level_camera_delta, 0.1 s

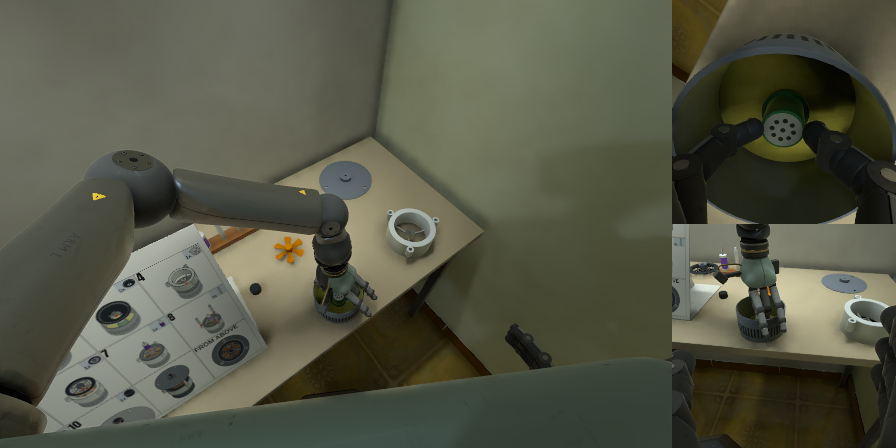R 260 549 87, -64 23 73, 73 -10 67, 126, tips 0 -75 145, 23 74 147, 0 74 147, -23 74 147. L 5 728 292, 6 100 -2, -93 6 37, 27, tips 0 23 145, 23 -87 141, 0 -22 146, -23 -87 141. Base. Camera 775, 0 82 57, 100 0 0

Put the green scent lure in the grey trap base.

R500500500500500500500 L500501500500500500503t500502500i500500500m500499500r500500500 B500500500
